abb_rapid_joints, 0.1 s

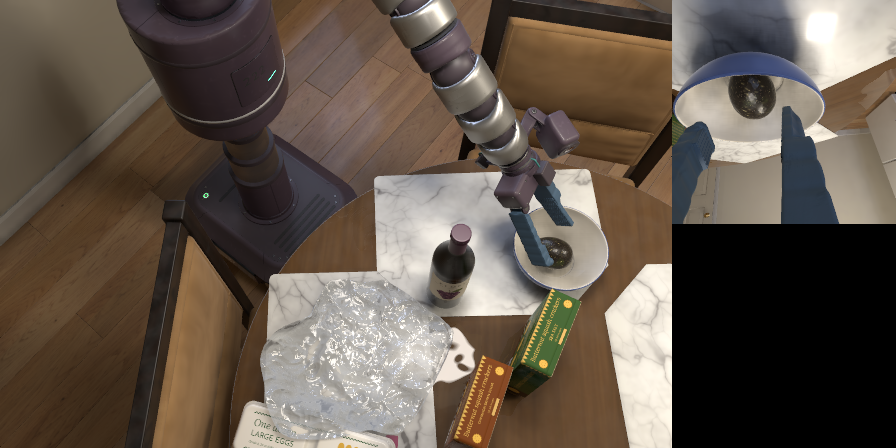R joints -51 27 32 12 39 4 -61, 807 128 98, 63 11 -77, -18 98 0, 85. Torso joints 297. Camera 847 -491 1229, -31 28 -91, 77 63 -7
MoveAbsJ [-51.2,27.0,31.5,11.9,38.9,4.0,-60.5], vmax, fine, tool0;
g_MoveTo 84.6;
Set_torso [296.6];

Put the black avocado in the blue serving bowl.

MoveAbsJ [-41.5,23.4,27.6,15.9,27.0,0.8,-54.3], vmax, fine, tool0;
Set_torso [297.7];
